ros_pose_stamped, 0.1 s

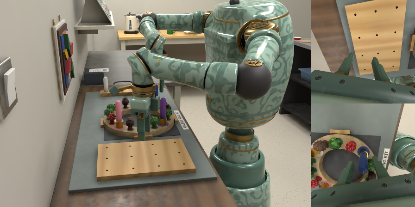R 366 -101 120, 0 0 -100, -96 -27 0, 48. L 470 346 144, 0 0 -100, -37 -93 0, 48. Base. Camera 564 1165 557, -14 -92 -36, -99 16 0
right_pose: {position: {x: 0.3663, y: -0.1011, z: 0.1200}, orientation: {x: -0.797, y: 0.603, z: -0.002, w: 0.001}}
right_gripper: {position: 0.0478}
left_pose: {position: {x: 0.4701, y: 0.3461, z: 0.1439}, orientation: {x: -0.982, y: 0.190, z: 0.000, w: 0.002}}
left_gripper: {position: 0.0478}
base: {forward: 0.0000, left: 0.0000, turn_left: 0.000}

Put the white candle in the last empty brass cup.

right_pose: {position: {x: 0.3659, y: -0.1011, z: 0.1224}, orientation: {x: -0.798, y: 0.603, z: -0.002, w: 0.001}}
left_pose: {position: {x: 0.4699, y: 0.3460, z: 0.1444}, orientation: {x: -0.982, y: 0.190, z: 0.000, w: 0.002}}
base: {forward: -0.0001, left: -0.0001, turn_left: 0.000}
